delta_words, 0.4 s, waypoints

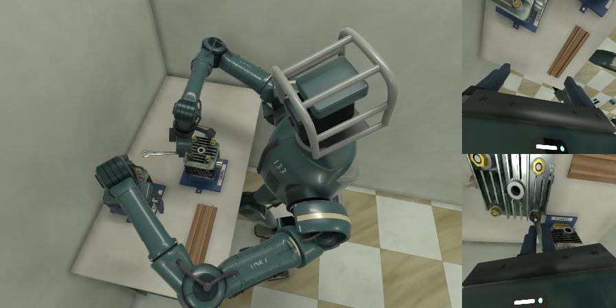R -163 808 531, -19 98 -2, 12 0 -99, 12. L -248 739 292, -1 100 0, 100 1 2, 110. Base. Camera 1016, 1 84 54, 100 -1 0

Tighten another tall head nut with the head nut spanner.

R left 3 down 1 away 2 tipaway 0 close 12 L right 0 B500500500
